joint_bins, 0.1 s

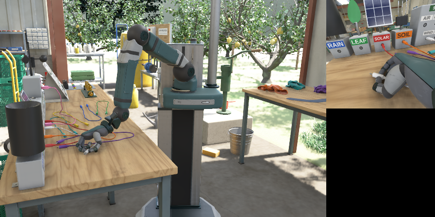R joints 51 52 118 -47 61, 461 -429 -2, 74 -7 -67, -9 -100 0, 3, tips 19 32 106, 19 55 108, 6 45 68. Torso joints 657. Base. Camera 1569 -142 482, -97 2 -25, 2 100 1

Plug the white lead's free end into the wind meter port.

128 122 131 131 128 0 130 138 123 130 121 123 128 128 128 128 128 128 128
